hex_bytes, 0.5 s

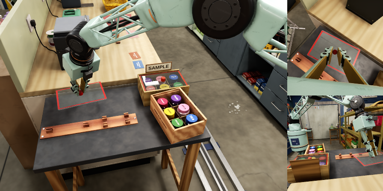R -296 639 801, -27 91 32, 76 0 65, 21. Base. Camera 740, 0 64 76, 100 0 0

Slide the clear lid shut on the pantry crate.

4549594D69717F149BECE800800800
